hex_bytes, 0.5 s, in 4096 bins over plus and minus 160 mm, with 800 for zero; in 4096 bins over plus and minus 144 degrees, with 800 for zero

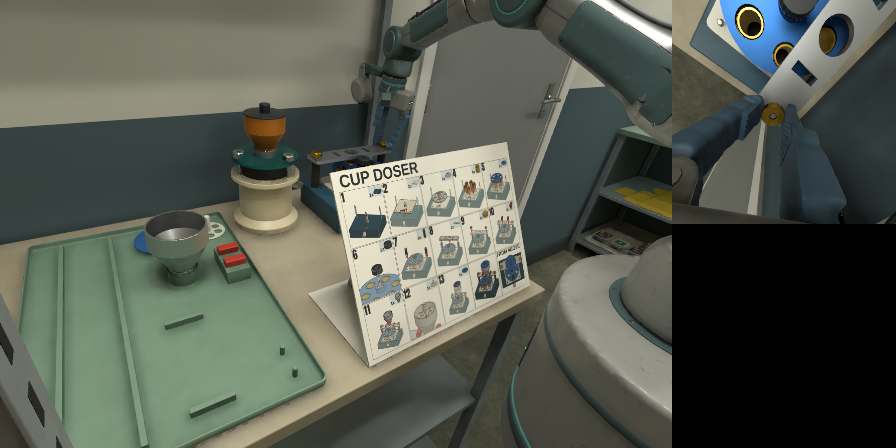R 146 325 1022, -9 99 5, -82 -10 56, 26. Base. Camera 483, 4 50 86, 100 -8 0

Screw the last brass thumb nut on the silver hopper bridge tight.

8197F88037FB80E78089F800800800
